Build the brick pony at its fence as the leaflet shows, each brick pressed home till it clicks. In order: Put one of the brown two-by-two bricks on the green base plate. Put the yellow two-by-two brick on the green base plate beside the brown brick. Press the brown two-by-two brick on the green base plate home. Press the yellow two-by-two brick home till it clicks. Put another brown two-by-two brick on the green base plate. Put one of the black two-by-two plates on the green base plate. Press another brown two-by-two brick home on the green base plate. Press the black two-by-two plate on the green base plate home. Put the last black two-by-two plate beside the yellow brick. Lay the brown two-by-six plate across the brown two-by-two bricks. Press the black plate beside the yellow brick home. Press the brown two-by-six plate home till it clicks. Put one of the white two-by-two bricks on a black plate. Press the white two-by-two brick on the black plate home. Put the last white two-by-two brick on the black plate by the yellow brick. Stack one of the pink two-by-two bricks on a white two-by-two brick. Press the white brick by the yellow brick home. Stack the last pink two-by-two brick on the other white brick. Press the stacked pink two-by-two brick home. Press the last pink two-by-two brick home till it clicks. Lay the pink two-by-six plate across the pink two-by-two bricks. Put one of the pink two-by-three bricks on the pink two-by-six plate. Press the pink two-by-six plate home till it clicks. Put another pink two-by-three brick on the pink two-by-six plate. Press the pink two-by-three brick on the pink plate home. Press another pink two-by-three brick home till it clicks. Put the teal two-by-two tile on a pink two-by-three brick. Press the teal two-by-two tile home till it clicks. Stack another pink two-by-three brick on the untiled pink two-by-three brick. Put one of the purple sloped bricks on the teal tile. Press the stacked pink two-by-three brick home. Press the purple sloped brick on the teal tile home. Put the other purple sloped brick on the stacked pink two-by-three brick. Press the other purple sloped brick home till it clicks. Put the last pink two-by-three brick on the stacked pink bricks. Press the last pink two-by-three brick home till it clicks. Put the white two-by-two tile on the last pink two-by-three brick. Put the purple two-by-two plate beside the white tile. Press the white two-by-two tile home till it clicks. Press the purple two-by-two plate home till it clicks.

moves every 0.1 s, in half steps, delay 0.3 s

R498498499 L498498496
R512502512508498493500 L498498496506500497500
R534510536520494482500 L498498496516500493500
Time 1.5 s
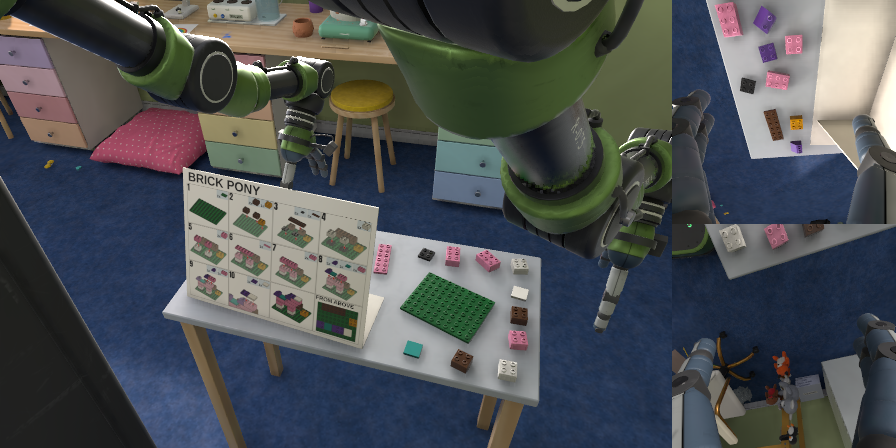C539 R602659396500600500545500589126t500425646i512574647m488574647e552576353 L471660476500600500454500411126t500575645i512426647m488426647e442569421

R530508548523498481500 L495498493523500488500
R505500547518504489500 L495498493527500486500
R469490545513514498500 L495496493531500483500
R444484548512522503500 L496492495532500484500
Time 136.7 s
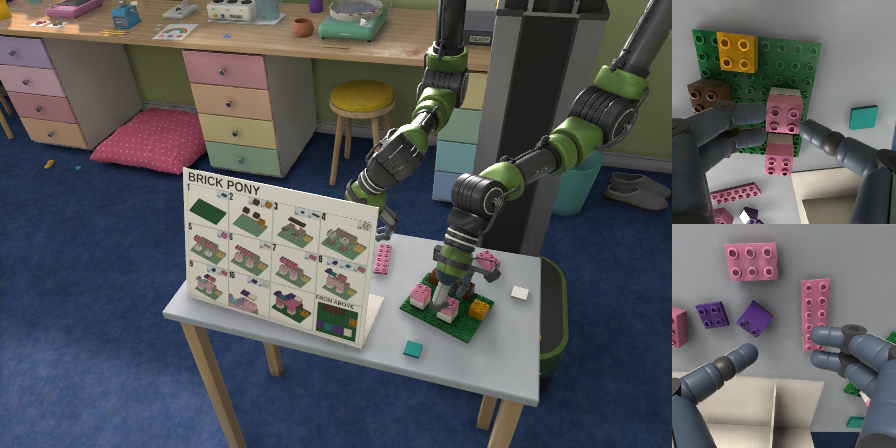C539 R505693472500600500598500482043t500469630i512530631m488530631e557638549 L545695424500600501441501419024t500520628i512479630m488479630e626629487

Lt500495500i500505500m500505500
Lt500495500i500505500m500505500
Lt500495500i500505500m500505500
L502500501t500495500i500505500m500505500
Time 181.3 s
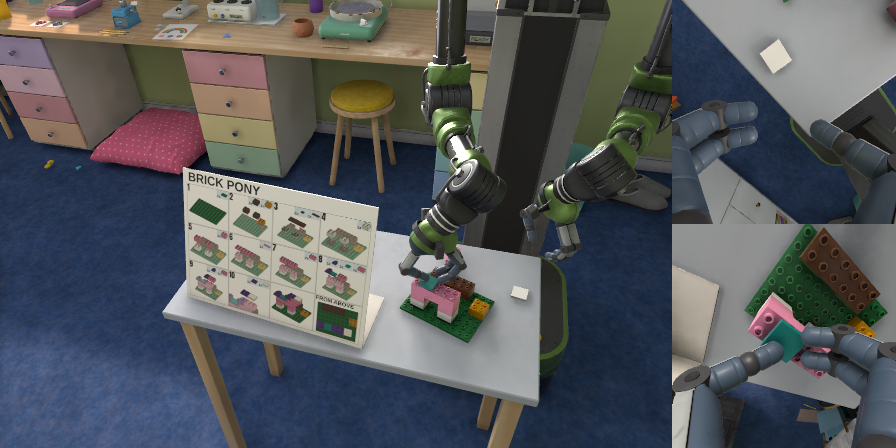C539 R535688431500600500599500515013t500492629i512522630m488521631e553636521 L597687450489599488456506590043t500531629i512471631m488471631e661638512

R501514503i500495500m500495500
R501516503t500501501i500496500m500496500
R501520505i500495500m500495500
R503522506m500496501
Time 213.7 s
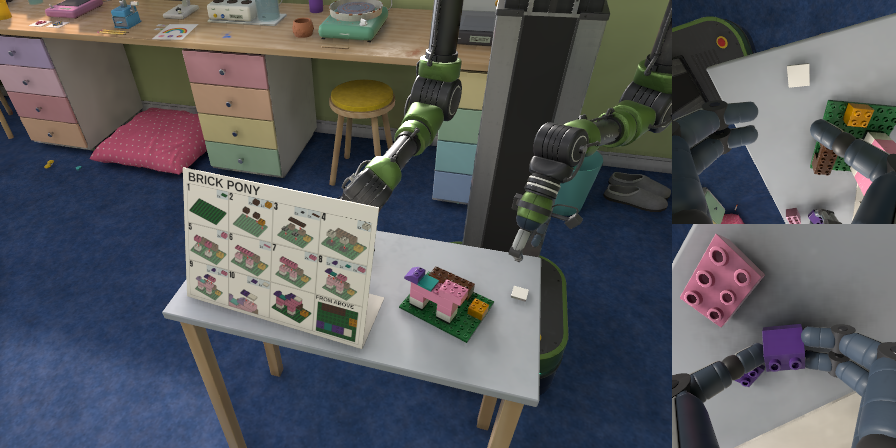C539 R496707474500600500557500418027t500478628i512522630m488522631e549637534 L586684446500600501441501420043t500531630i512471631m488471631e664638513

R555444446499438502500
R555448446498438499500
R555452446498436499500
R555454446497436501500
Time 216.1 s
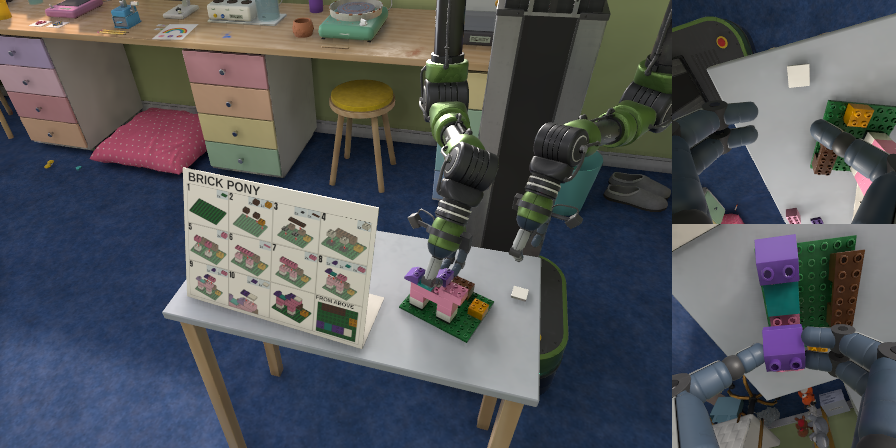C539 R542682426502600497561501579027t500478628i512522630m488522631e553637528 L586684446500600501441501420043t500531630i512471631m488471631e664638513

R502506504507496500500
R503508502507496500500
R503508502
R502508501503498499500
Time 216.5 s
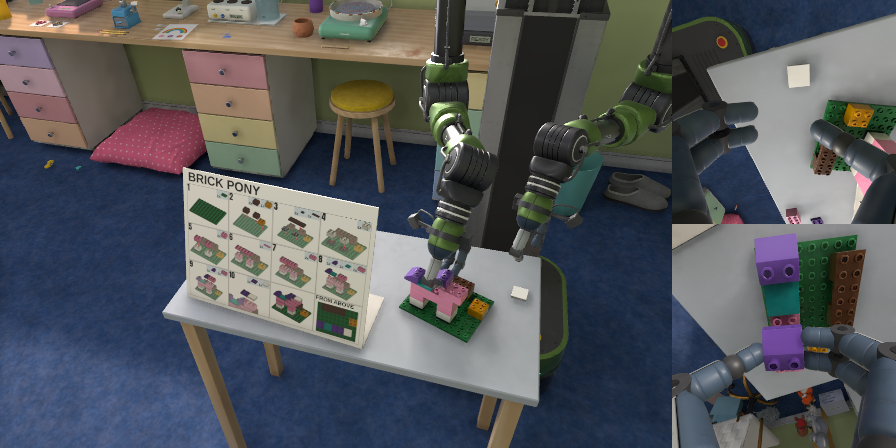C539 R542683426502600497561501580027t500477629i512522630m488521630e553637528 L586684446500600501441501420043t500531630i512471631m488471631e664638513

R501510503
R501510503
R501510503
R501508503m500496499
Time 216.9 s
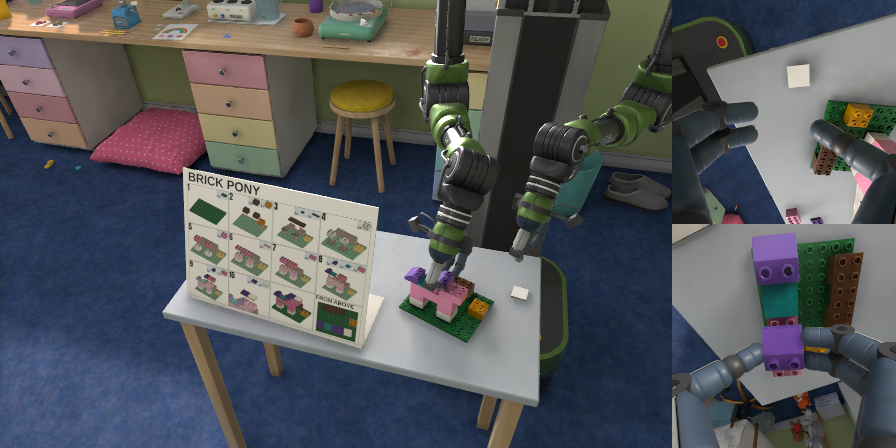C539 R542684426503600501559498581027t500477629i512522630m488521630e553637526 L586684446500600501441501420043t500531630i512471631m488471631e664638513

hold
hold
R501504503
hold
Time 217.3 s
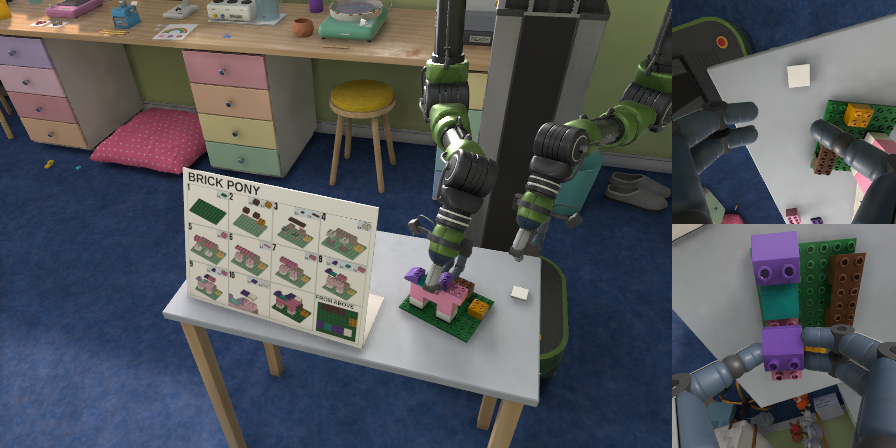C539 R542686426503600501559497581027t500477629i512522630m488521629e553637526 L586684447500600500441500420043t500531630i512471631m488471631e664638513

hold
R501502503t500503499i500498500m500498500
R501500503t500500501i500499500m500499500
Rt500498500i500501500m500501500
R501496503t500497500i500503500m500503500
R501482503t500497500i500504500m500504500
R501466503t500501500i500496501m500500501
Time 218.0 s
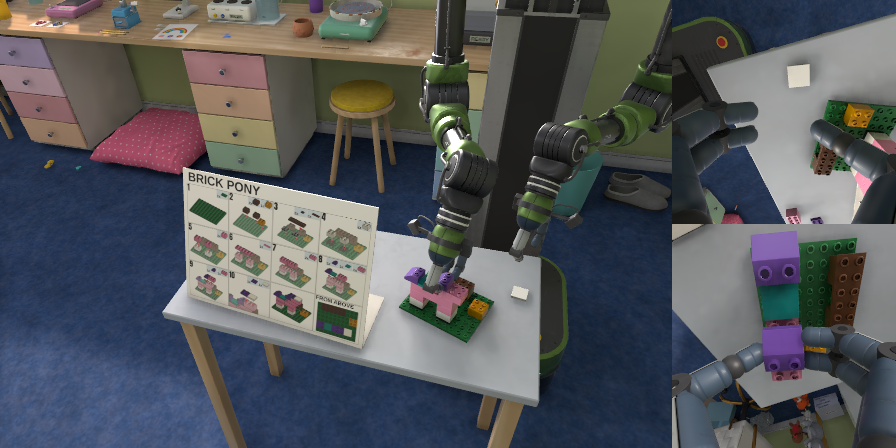C539 R542686426503600501559497581028t500477630i512522630m488522630e553637526 L586684446500600501441501420043t500531630i512471631m488471631e664638513

R503460499499502502500t500501500m500500501
R504462498498502503500i500495500m500500501
R506476497497502505500i500494500m500501500
R507486495497502505500i500494500
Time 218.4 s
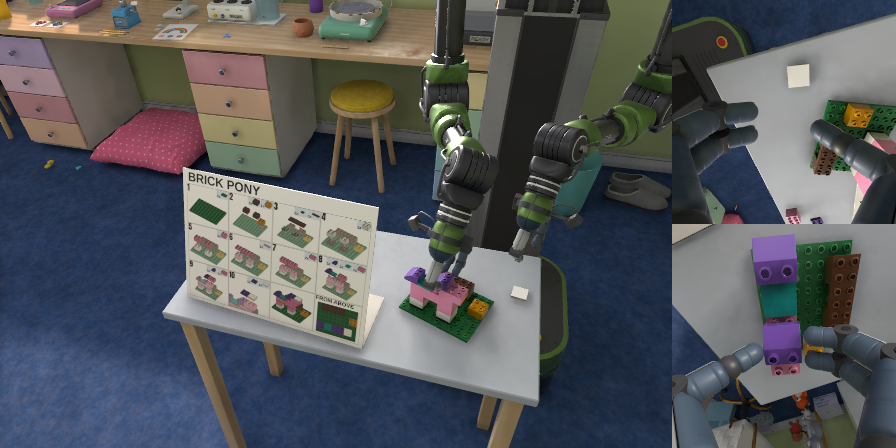C539 R542683427503600501559497581032t500475630i512523631m488524630e553637526 L586684446500600501441501420043t500531630i512471631m488471631e664638513

Ri500495500
Ri500494500
Ri500494500
Ri500494500
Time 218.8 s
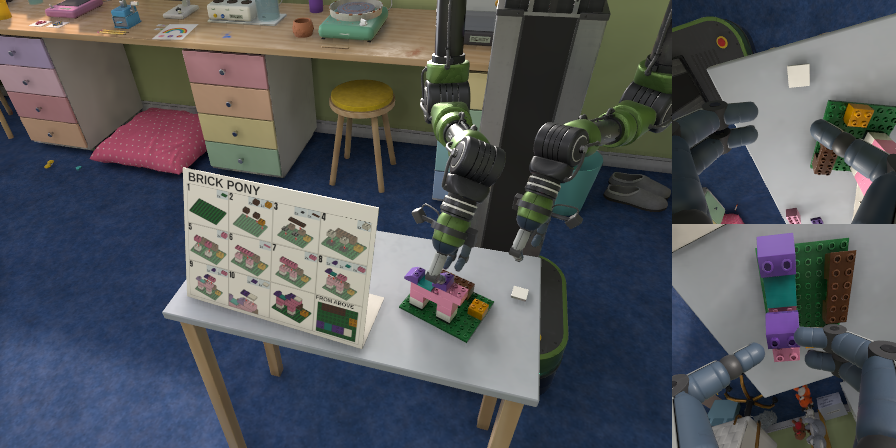C539 R543679426500600500560500580028t500475630i512516631m488525631e553637525 L586684446500600501441501420043t500531630i512471631m488471631e664638513

Ri500494500
Ri500494500
Rt500502499i500499499m500498499
R500500500t500505498i500499498m500496499
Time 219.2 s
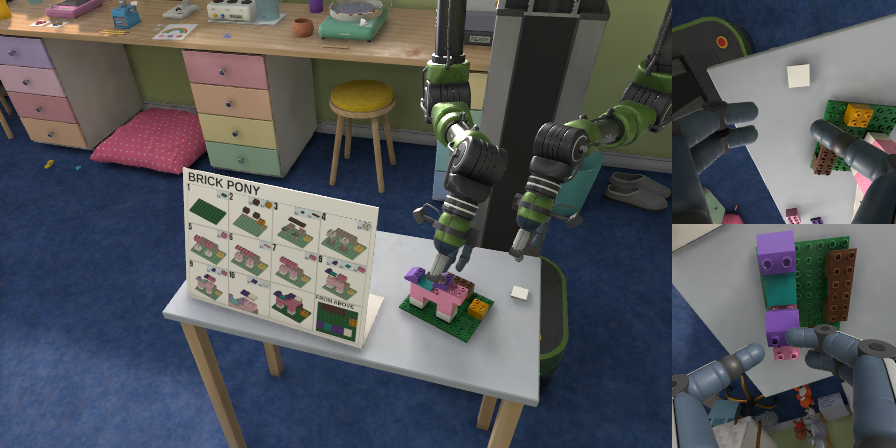C539 R543679426500600500560500580025t500475630i512509631m488525631e554636525 L586684446500600501441501420043t500531630i512471631m488471631e664638513

R502502501t500505500i500498500m500495500
R501504503t500504501m500496501
R501510503t500504501m500496501
R501514503t500505500m500495500
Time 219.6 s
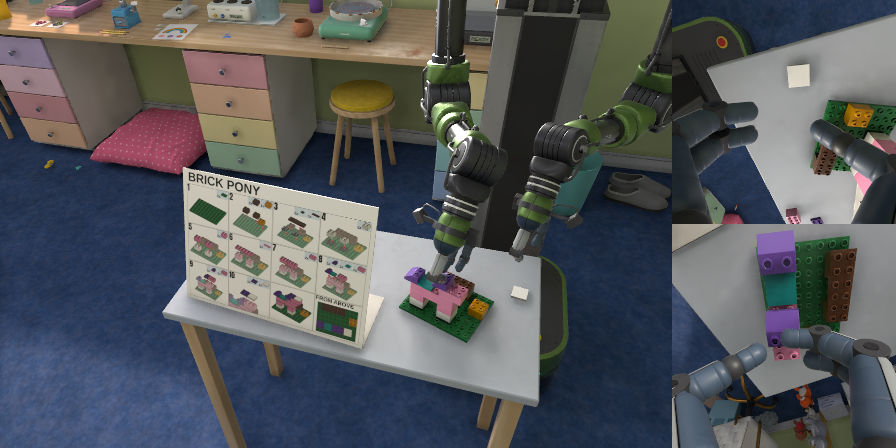C539 R543679425500600500560500580019t500478629i512506630m488523630e554636525 L586684446500600501441501420043t500531630i512471631m488471631e664638513

R501516503t500505500m500495500
R500516504t500505500m500495500
R500516507t500505500m500495500
R500518507t500504501m500495500
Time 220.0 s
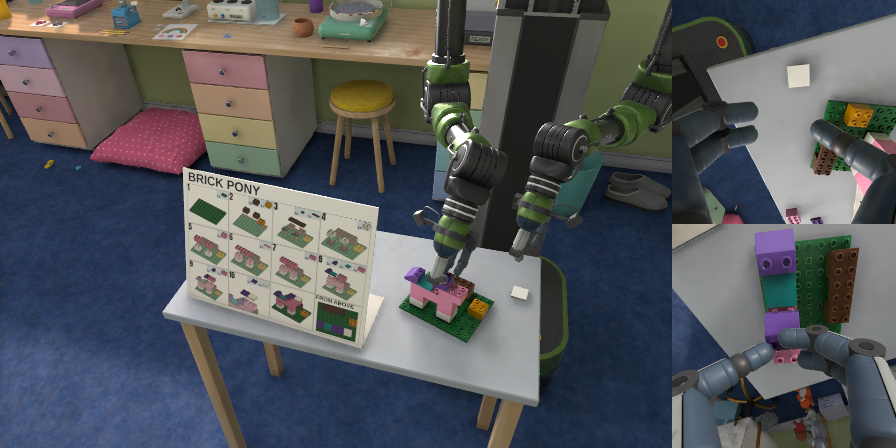C539 R543681426500600500560500580010t500484629i512504631m488517631e554637525 L586684446500600501441501420043t500531630i512471631m488471631e664638513

R500516507t500504501m500495500
R500516507t500498502m500495500
Rm500495500
Rm500494499
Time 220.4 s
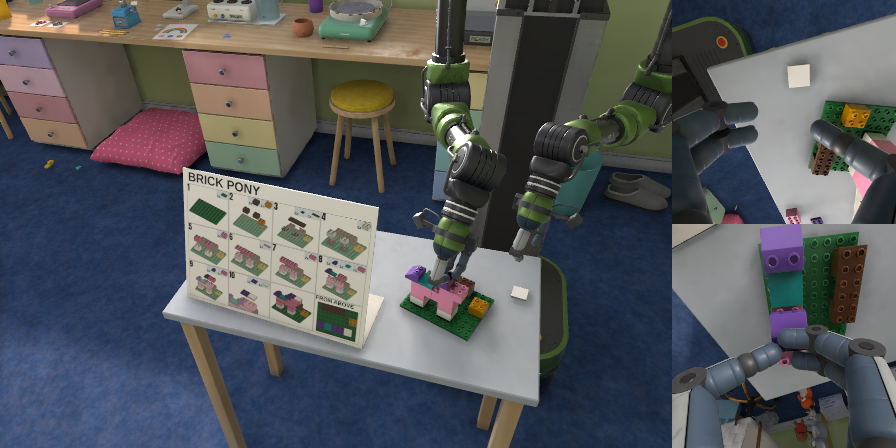C539 R543681425500600499560501580000t500490628i512504631m488512631e554637526 L586684447500600500441500420043t500531630i512471631m488471631e664638513

Rt500500501i500499499m500499498
Rt500502500i500498499m500500498
L508496507
L523490520
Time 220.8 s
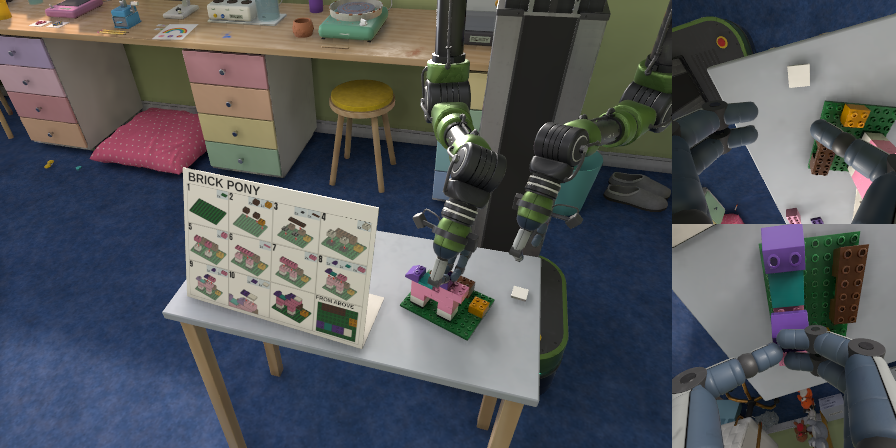C539 R543682425500600499560501580000t500490627i512503630m488506631e554637526 L586684447500600500441500420043t500531630i512471631m488471631e664638513

L542484536
L557480549
L562478552
L557478549
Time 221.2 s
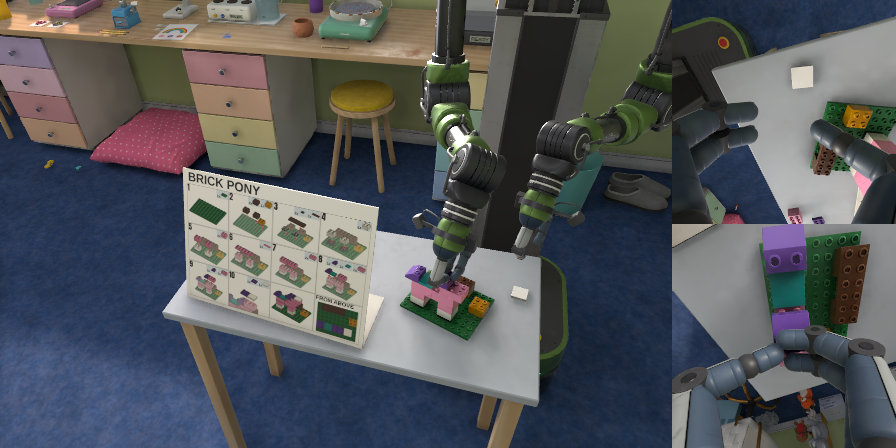C539 R543682425500600499560501580000t500491626i512503629m488507629e554637526 L588683448500600500441500420043t500531630i512471631m488471631e665638514

L543482537
L525490521
hold
hold
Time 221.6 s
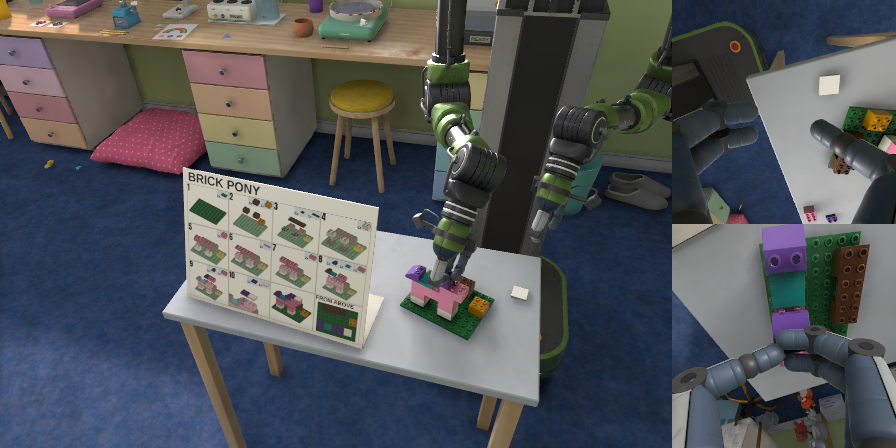C539 R543682425500600499560501580000t500491626i512503629m488507629e554637526 L598680456500600500441500420043t500531630i512471631m488471631e675636522

hold
hold
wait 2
L499500502
hold
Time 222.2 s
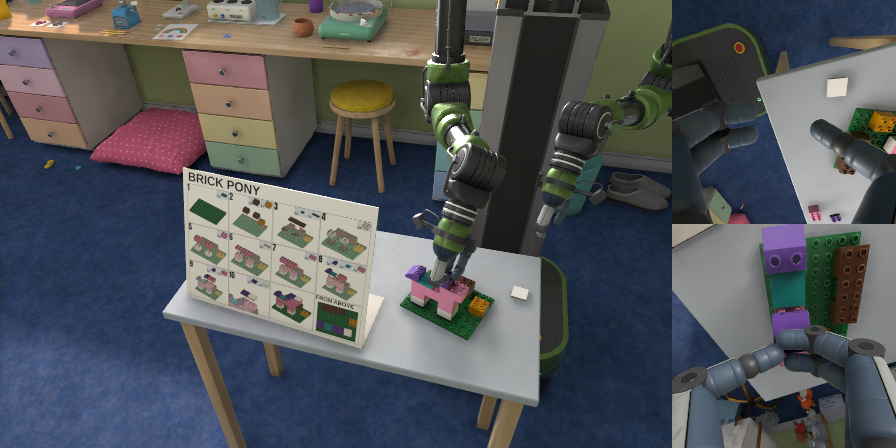C539 R543682425500600499560501580000t500491626i512503629m488507629e554637526 L600679458500600501441500420043t500531630i512471631m488471631e678635524

hold
R502508508 L499496502
R502498508e500486504 L499484502e500486500
R500480507e500470504 L499468502e500470500
R501460505e501454503 L499452502e500454500
R501438503m500499500e500448500 L501438503e498448499
R501434503t500501500e501446498 L501436503e498446499
R501440503t500502500m500498500e501446498 L501440503e498446499
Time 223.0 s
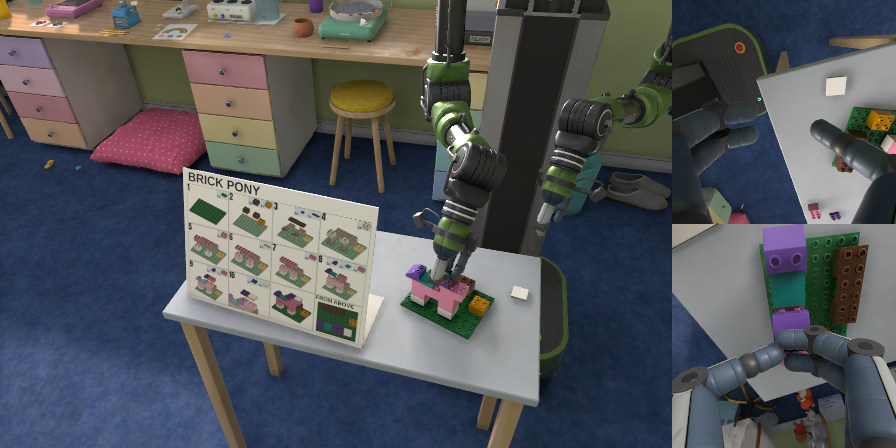C539 R543681426500600500560500580000t500492627i512502629m488507629e554635526 L600677458500600501441501420043t500531630i512471631m488471631e678633524

R499444502t500502499i500498499e499446497 L500444500e498446499
R499446502t500503499m500498499e501446498 L500446500e498446499
R500446500t500503499m500498499e501446498 L502446501e500446500
R501504503t500500501i500499500m500500501e499482502 L501504503e502482501
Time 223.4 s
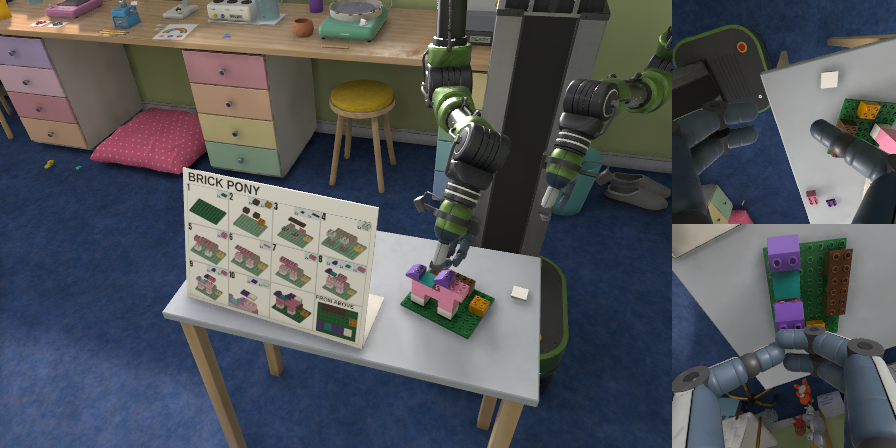C539 R543671426500600500560500580000t500492627i512502629m488506629e554626526 L600667458500600500441500420043t500531630i512471631m488471631e678624524

R501522503t500498501i500501500m500501501e500518500 Le500518500
Rt500499501e500534500
hold
hold
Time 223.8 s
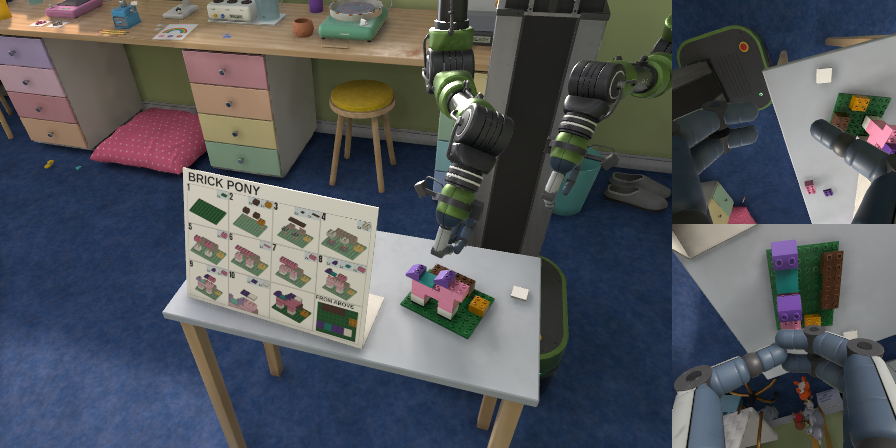C539 R543664426500600499560500580000t500494627i512502630m488504629e554618526 L600660458500600500441500420043t500531630i512471631m488471631e678616524

Rt500501500i500499500
R501490503t500503499i500497499m500498499e500492500 L501490503e498492499
R501474503t500504497i500496498m500497498e500476500 L501474503e498476499
R499454502t500503498e501460498 L499456502e498460499
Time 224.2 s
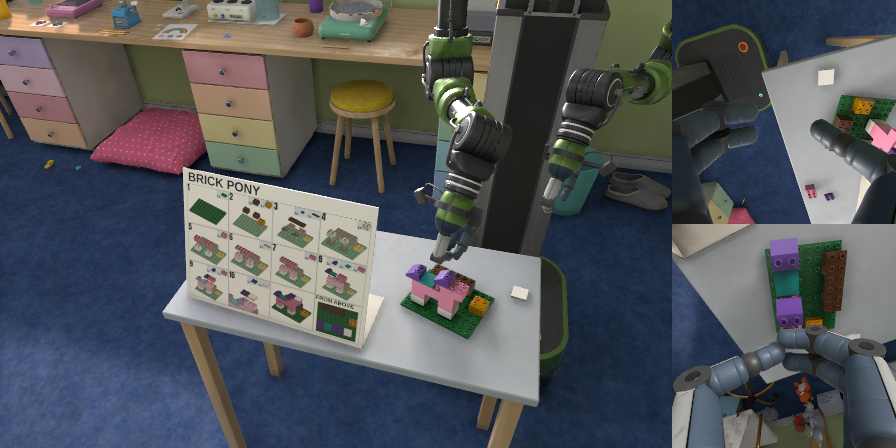C539 R543667426500600500560500580000t500492628i512503630m488505630e554622526 L600663458500600501441500420043t500531630i512471631m488471631e678620524

R500442500t500500501i500500499m500500501e499450497 L500444500e498450499
R499438502t500499501i500501500m500501501e499446497 L499440502e498448499
R501444503t500499501e500446500 L501444503e500446500
R501460503e500452500 L501460503e502452501
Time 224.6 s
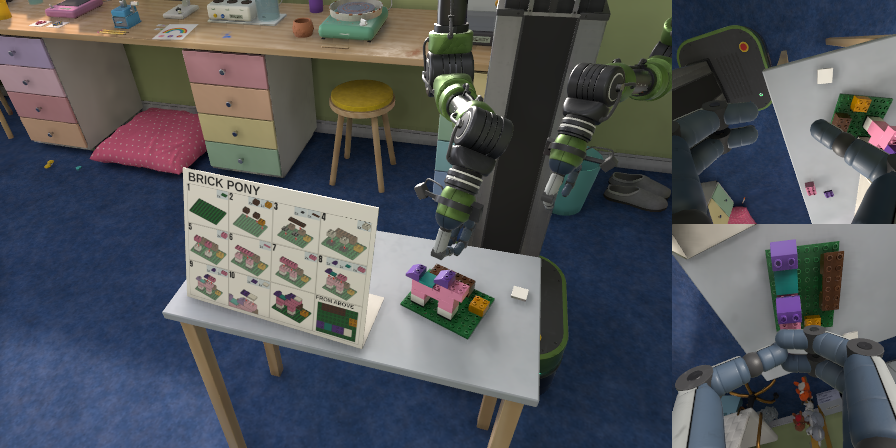C539 R543664426500600500560500580000t500494627i512502630m488504629e554619526 L600659458500600501441500420043t500531630i512471631m488471631e678617524

Ri500499500
Rt500501499i500498499m500499499
Rt500504497i500496498m500497498
Rt500503498i500497498m500498499
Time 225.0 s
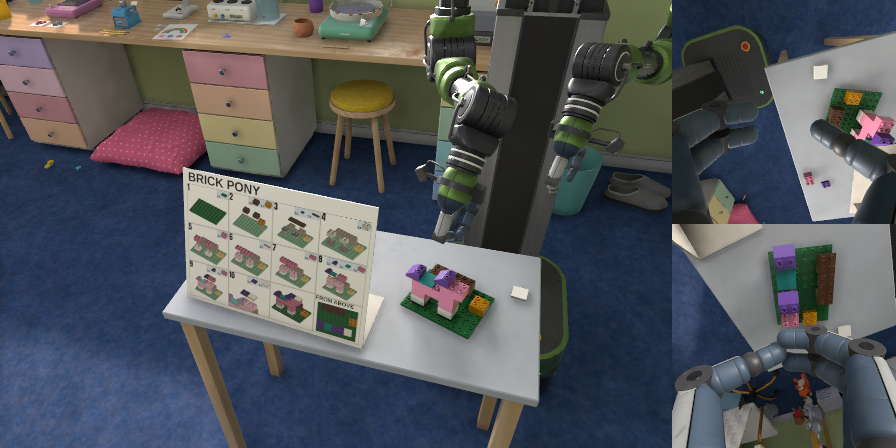C539 R543654426500600500560500580000t500493628i512503630m488505630e554610526 L600650458500600500441500420043t500531630i512471631m488471631e678608524

Rt500499501i500500501m500501501
Ri500501500m500501501
hold
R496504511500510500500t500495501i500505500m500505501
R488510521500524500500t500485501i500515501m500516501
R480518535500542500500t500478501i500519501m500523501
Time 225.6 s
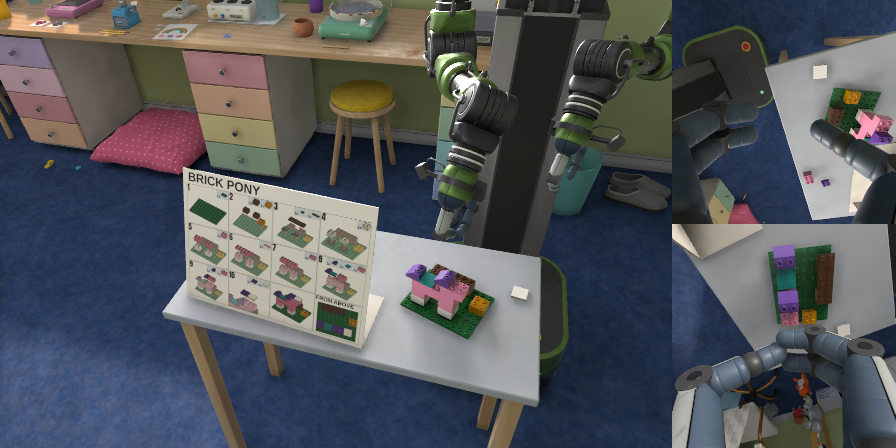C539 R543654426500600500560500580000t500493628i512503630m488505630e554609526 L600649458500600501441500420043t500531630i512471631m488471631e678607524

R472526544500554500500t500482500i500520500m500520500
R469530554500564500500i500515500
R465532556500568500500t500496500
R464532558500570500500
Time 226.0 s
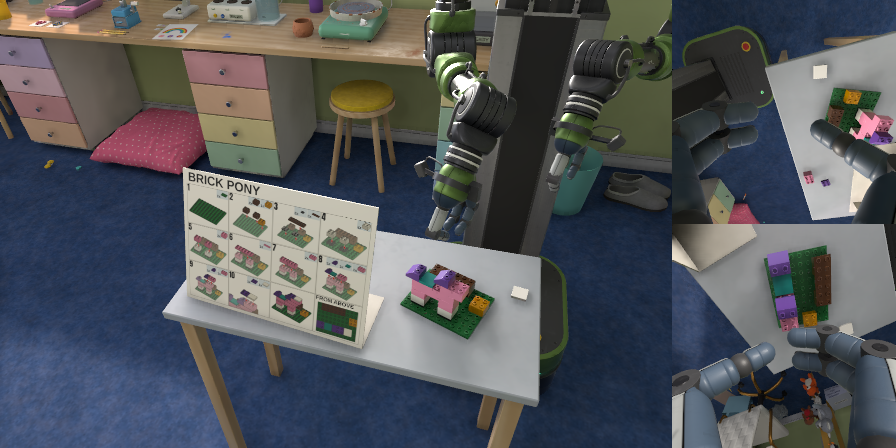C539 R541655429500600500569500573019t500480629i512515631m488518631e554609528 L600649458500600501441501420043t500531630i512471631m488471631e678607524

R465534556500572500500
R464534558502572501500
R464534558502572501500
R466534559502570501500
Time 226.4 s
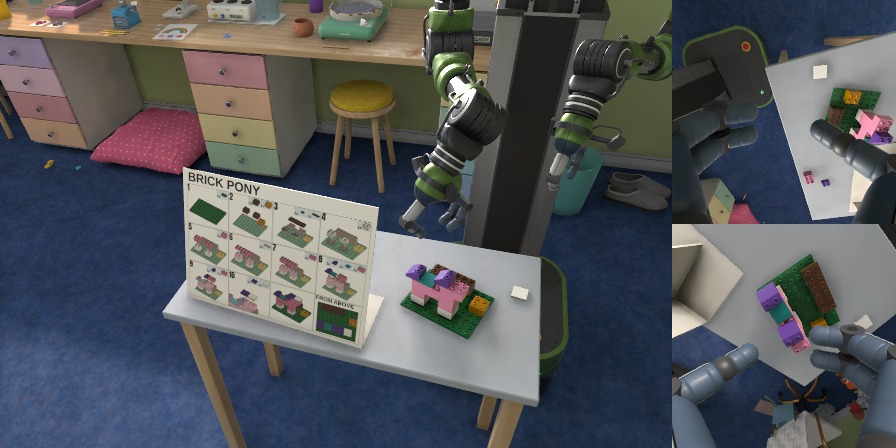C539 R536661438501600499591500542042t500470629i512529631m488530631e553609531 L600649458500600501441501420043t500531630i512471631m488471631e678607524

R466532559501570503500
R466532559502570501500
R464532558500570500500
R464534558500570500500
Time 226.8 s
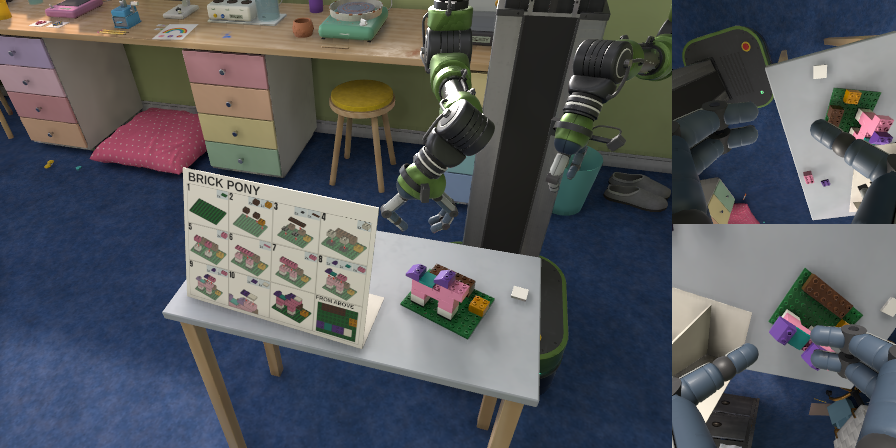C539 R530667447501600500600499501043t500470629i512530631m488530631e553609534 L600649458500600501441501420043t500531630i512471631m488471631e678607524

R466534559500570500500
R466534559502572501500
R466534559502572501500
R464534558500570500500
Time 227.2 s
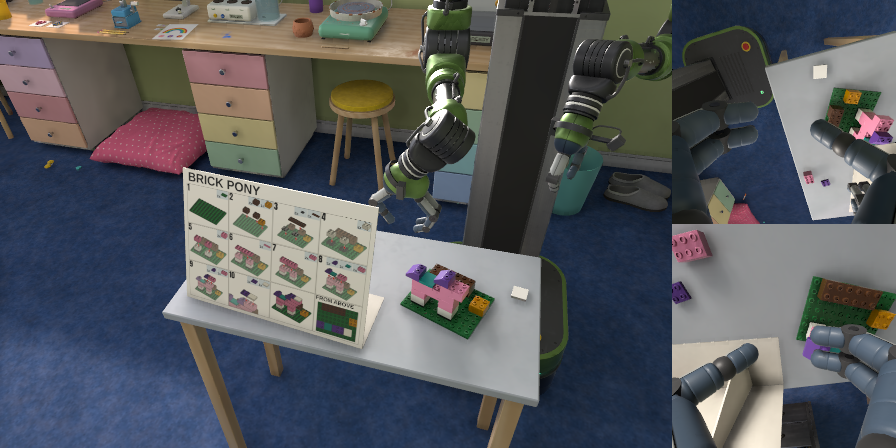C539 R524672457500600499592499461043t500470629i512530631m488530631e553610535 L600649458500600501441500420043t500531630i512471631m488471631e678607524

R464534558498570499500
R465534560495570501500
R465534560492568502500
R464534562492568502500
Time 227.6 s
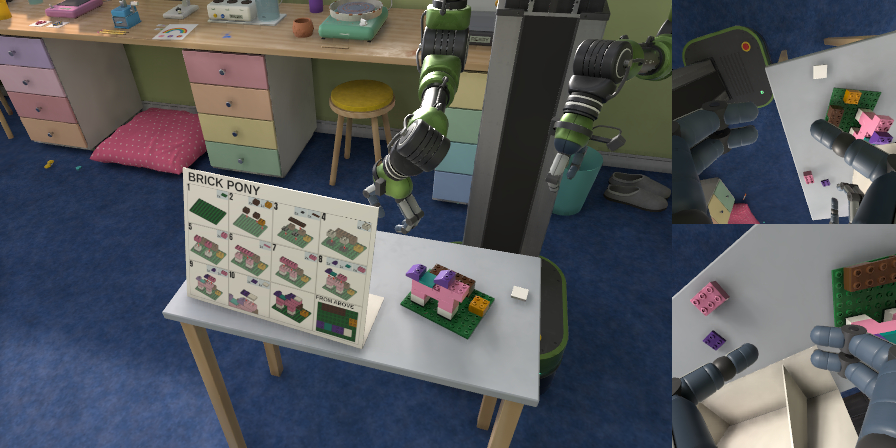C539 R518678466500600499568499427043t500470629i512530631m488530631e552610536 L600649458500600501441501420043t500531630i512471631m488471631e678607524

R465534560490568501500
R466536559493570500500
R467538557496568500500
R470540552500564500500
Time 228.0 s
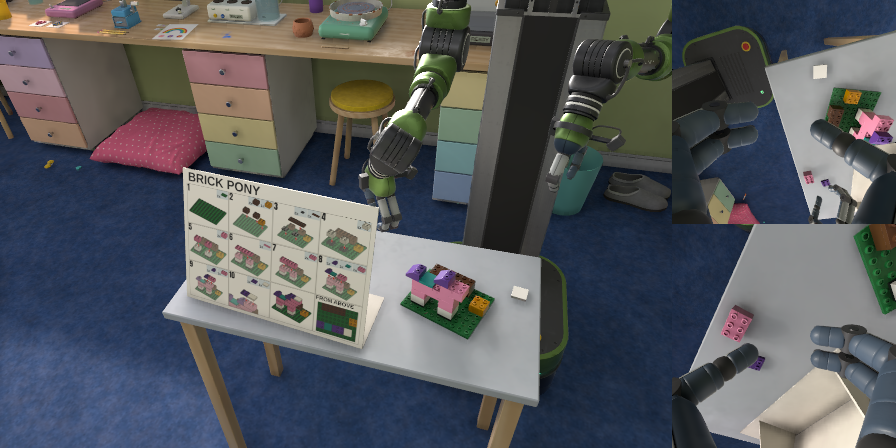C539 R511684476499600495534496406043t500470629i512530631m488530631e552610539 L600649458500600501441501420043t500531630i512471631m488471631e678607524

R475540543504556498500
R483540529507540495500
R489538515511524493500
R496528507
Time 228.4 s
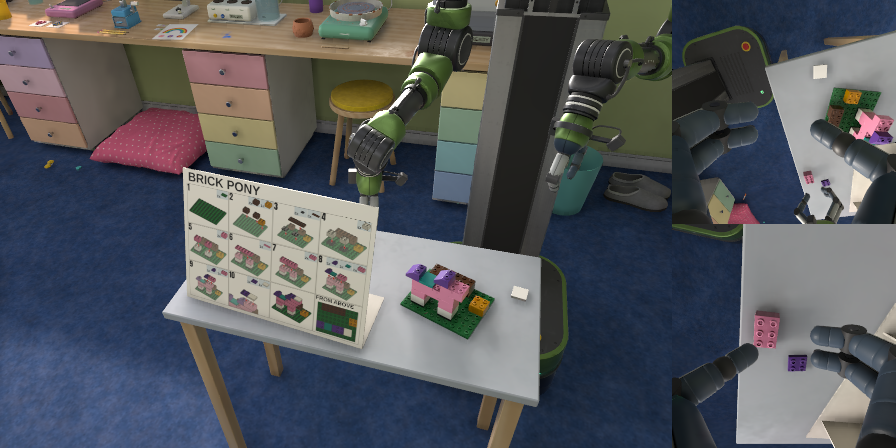C539 R505691485496600493494493400043t500470629i512530631m488530631e553610540 L600649458500600501441501420043t500531630i512471631m488471631e678607524

R499514502505504496500
hold
hold
hold
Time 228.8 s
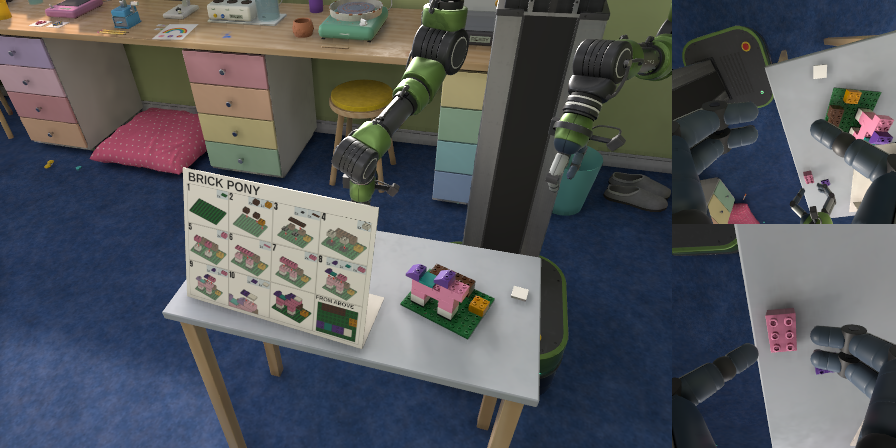C539 R503698489499600499476498403043t500470629i512530631m488530631e549609535 L600649458500600501441501420043t500531630i512471631m488471631e678607524

hold
R499510502
R498520503502500501500
R498532503
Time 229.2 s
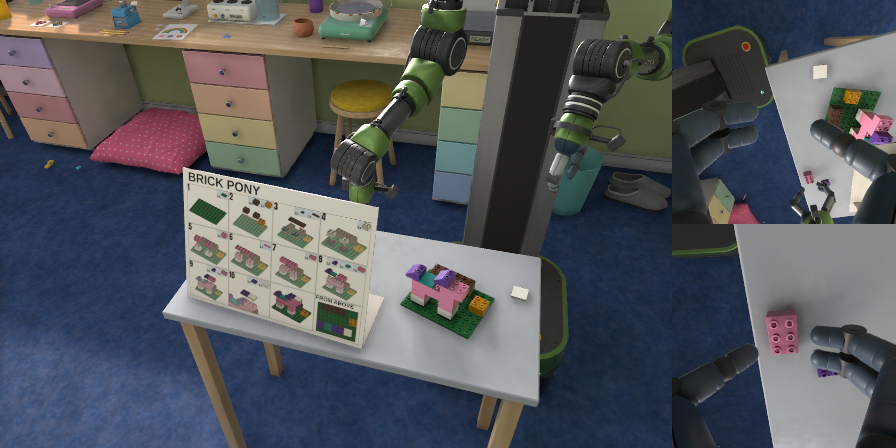C539 R503698489500600499475499403043t500470629i512530631m488530631e548609535 L600649458500600500441500420043t500531630i512471631m488471631e678607524

R498538503
R500538504
R501532503t500504500i500496500m500496500
R501526503t500505500i500495500m500495500
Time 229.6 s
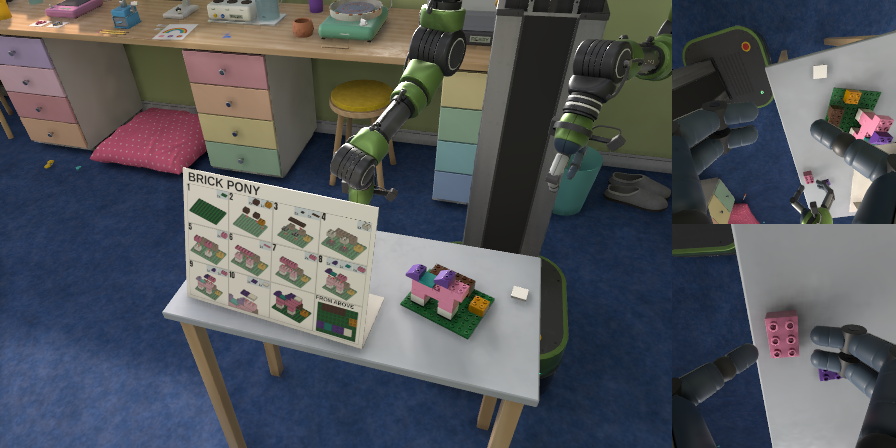C539 R503701489500600500475500403043t500470629i512530631m488530631e547609534 L600649458500600501441501420043t500531630i512471631m488471631e678607524

R501520503t500505500i500495500m500495500
R501512503t500505500i500495500m500495500
Rt500505500i500495500m500495500
Rt500505500i500495500m500495500
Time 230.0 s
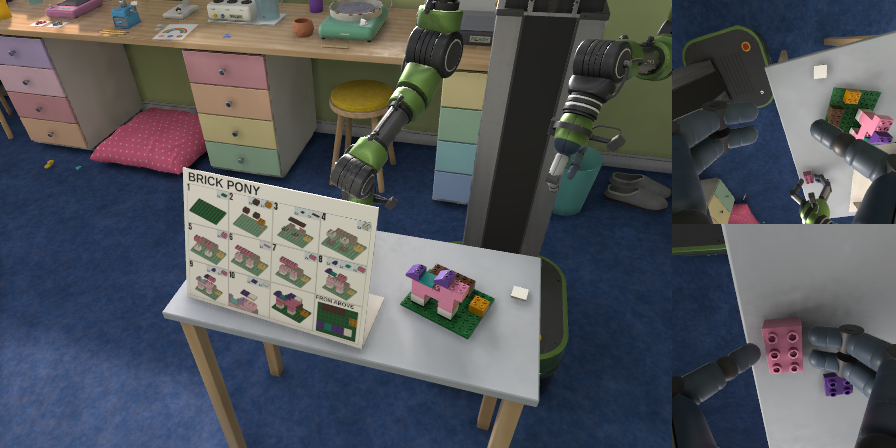C539 R502707489500600500475500403037t500473629i512527631m488527631e545609531 L600649458500600501441501420043t500531630i512471631m488471631e678607524

Rt500501500i500499500m500499500
Rt500503498i500498499m500498499
Rt500505497i500496498m500497498
Rt500507496i500495497m500495497
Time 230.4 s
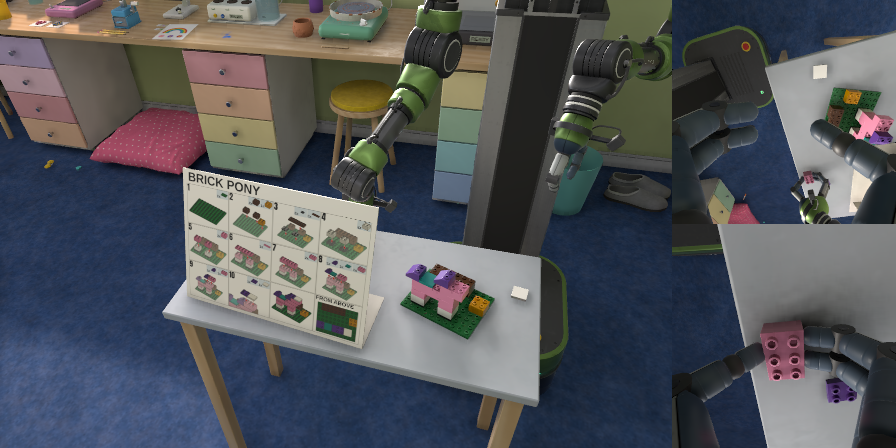C539 R502709490499600500475500403028t500477630i512522631m488523631e545609530 L600649458500600501441501420043t500531630i512471631m488471631e678607524

Rt500506497i500495498m500496498
Ri500495498m500495498
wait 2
R503478499500498500500
R506458497500492500500
R519444488500474500500
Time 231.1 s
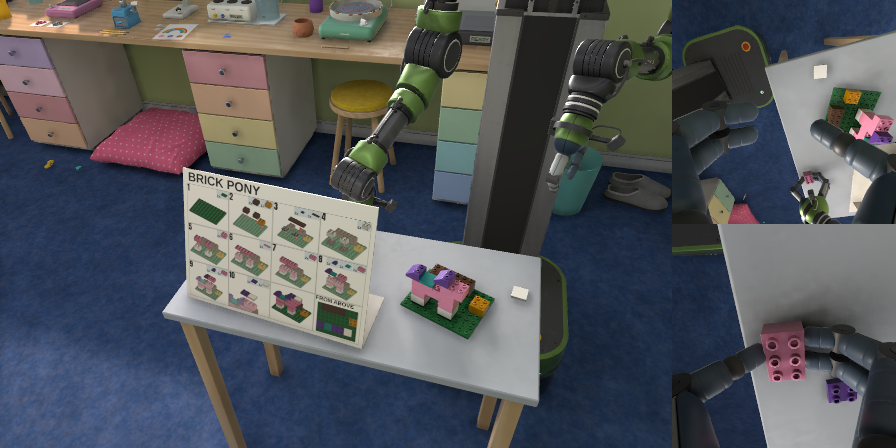C539 R502709490500600500475500403027t500478629i512522630m488522630e545609530 L600649458500600501441501420043t500531630i512471631m488471631e678607524

R534442481500456500500
R543446474500442500500
R548450470500436500500
R549454468500432500500
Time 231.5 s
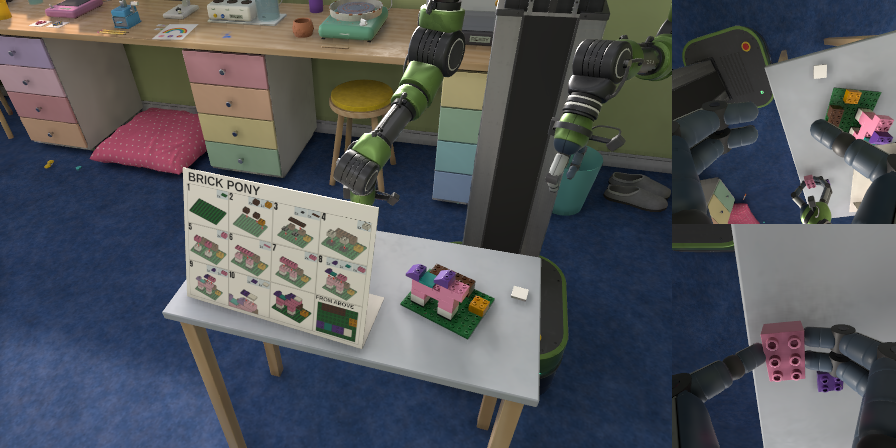C539 R504702488500600500484500401027t500478629i512522630m488522630e547609533 L600649458500600501441501420043t500531630i512471631m488471631e678607524

R549456468500432500500
R549458468500430500500
R548458465498430499500
R549460464498430499500
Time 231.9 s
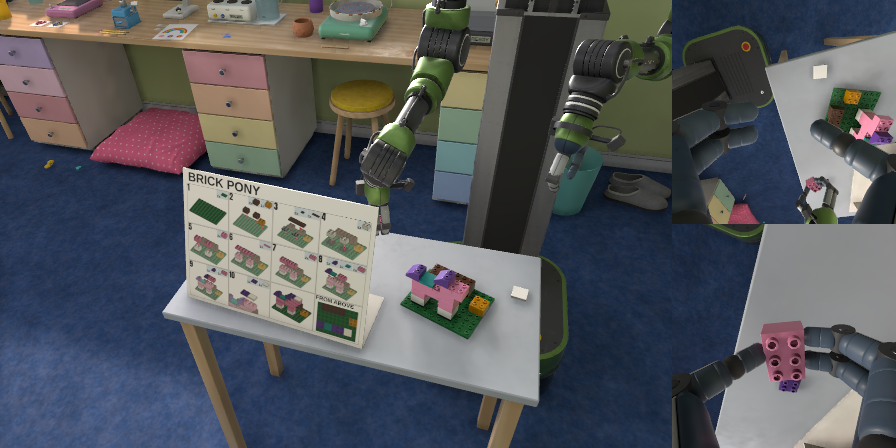C539 R512694483499600500521500402027t500478629i512522630m488522630e552610538 L600649458500600501441501420043t500531630i512471631m488471631e678607524

R548462461498432499500
R546464457500432500500
R545466455501432498500
R544470452500430500500
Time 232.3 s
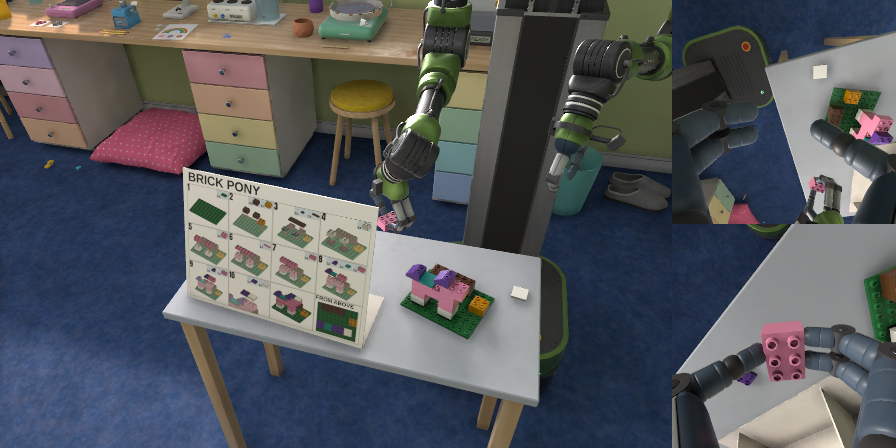C539 R520687477500600500558500419027t500478629i512522630m488522630e554610543 L600649458500600501441501420043t500531630i512471631m488471631e678607524

R544472449498430499500
R543474446498432499500
R539476444498432499500
R540478440498432499500
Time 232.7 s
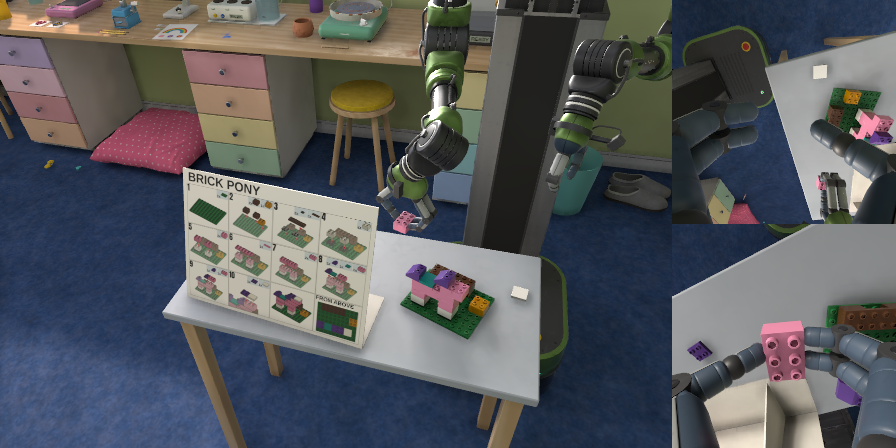C539 R527682469500600500585500448027t500478629i512522630m488522630e554610544 L600649458500600501441501420043t500531630i512471631m488471631e678607524

R537480436500432500500
R537482433500434500500
R534486430498434499500
R533488427498436499500
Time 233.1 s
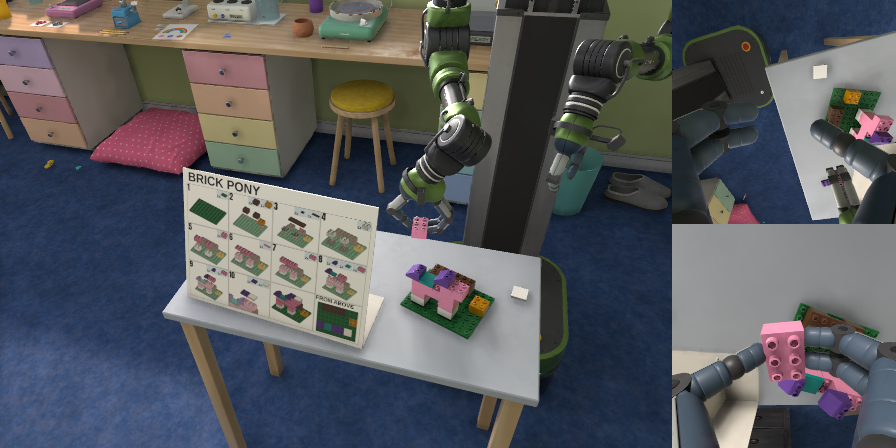C539 R534678459501600500599499486027t500478629i512522630m488522630e554610542 L600649458500600501441501420043t500531630i512471631m488471631e678607524

R534490425498436499500
R533492424498436499500
R533492424498436499500
R532494426500436500500
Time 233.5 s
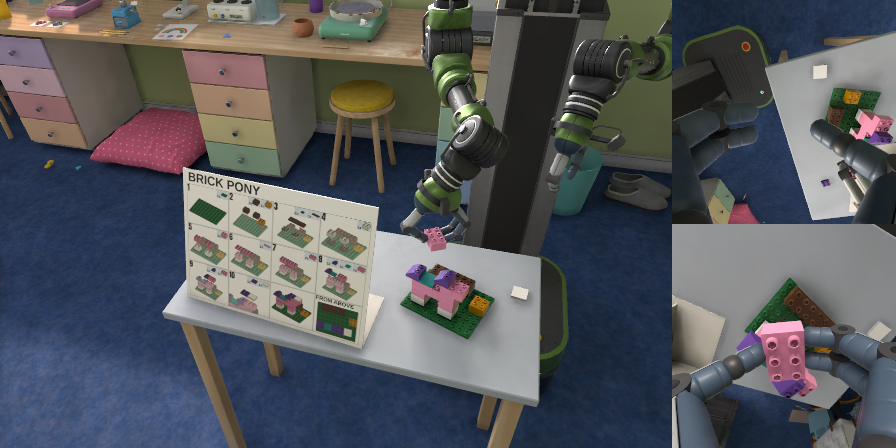C539 R540676447501600500597499524027t500478629i512522630m488522630e554610537 L600649458500600501441501420043t500531630i512471631m488471631e678607524

R532494426498436499500
R529498431498440499500
R524504440498448499500
R518514457498462499500
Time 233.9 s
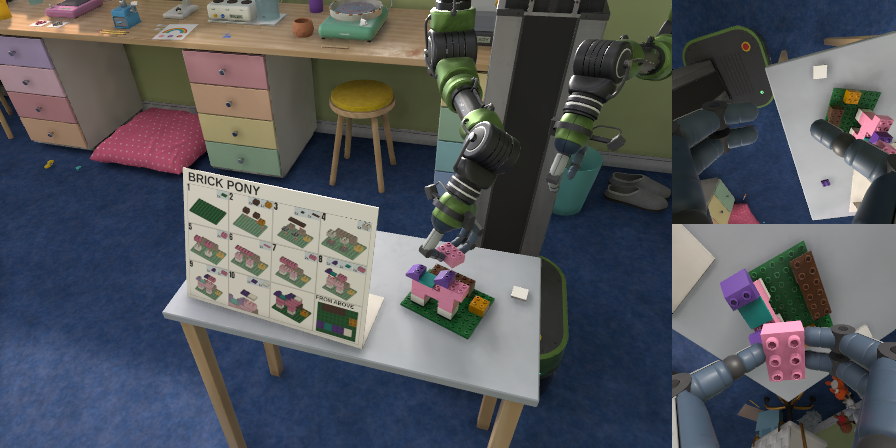C539 R546675434501600501581499558027t500478629i512522630m488522630e554609530 L600649458500600501441501420043t500531630i512471631m488471631e678607524

R511524474498476499500
R506522490
hold
hold
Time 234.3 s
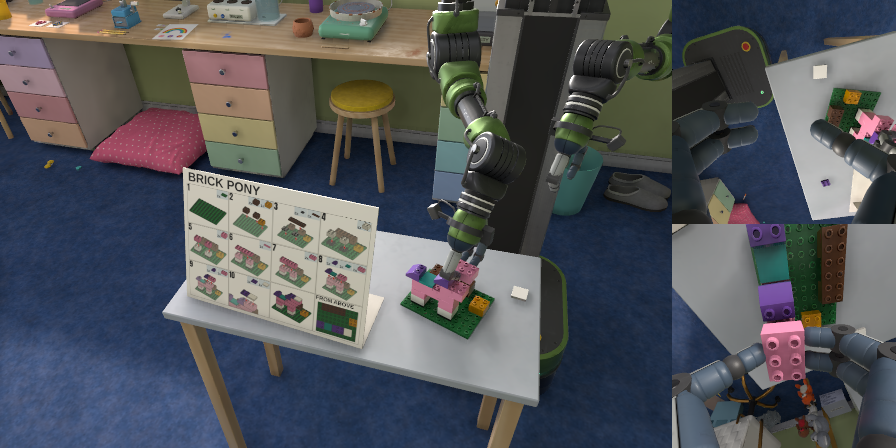C539 R549676424501600501562498579027t500478629i512522630m488522630e555608523 L600649458500600501441501420043t500531630i512471631m488471631e678607524

hold
hold
R499502502
R501504503
R501510503
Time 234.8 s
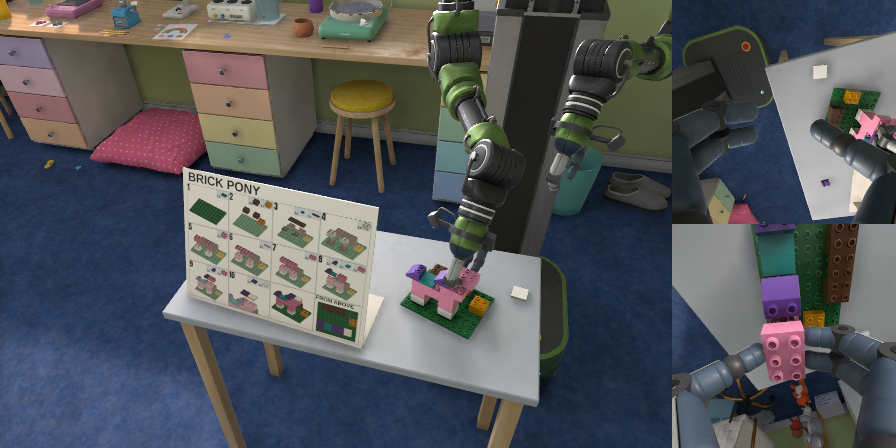C539 R550679423501600501559499581027t500478629i512522630m488522630e555608522 L600649458500600501441500420043t500531630i512471631m488471631e678607524

R501512503
R499514502
R499514502
R499512502
